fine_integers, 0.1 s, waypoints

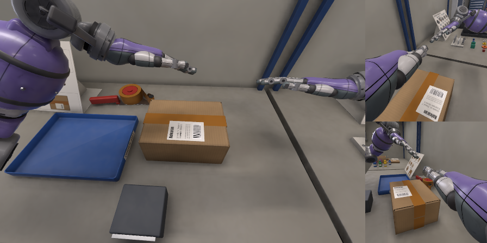R 447 -256 215, -27 56 -78, 60 73 32, 30, tips 57 103 74, 27 143 97, 4 153 102, -18 145 97. L 424 64 277, -32 -38 -87, -67 74 -8, 27, tips 55 -104 74, 27 -141 100, 4 -151 106, -18 -145 97. Base. Head 3 49. Camera 163 4 492, 65 4 -76, 6 -100 0
44744,-25618,21470,-7549,-24997,-6719,2992,5697,10329,7419,2663,14311,9693,419,15332,10194,-1768,14473,9750,42404,6358,27745,9356,-25040,3481,2725,5530,-10372,7444,2658,-14122,9993,440,-15073,10556,-1800,-14492,9749,0,0,0,554,8635

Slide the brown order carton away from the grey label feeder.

45095,-24276,21044,-9496,-22708,-6421,3018,5627,10376,7435,2659,14274,9728,424,15235,10236,-1787,14418,9807,42910,7440,28713,11145,-22676,3495,2846,5537,-10368,7446,2698,-14375,9613,441,-15336,10177,-1758,-14454,9837,-2,60,1,389,8593
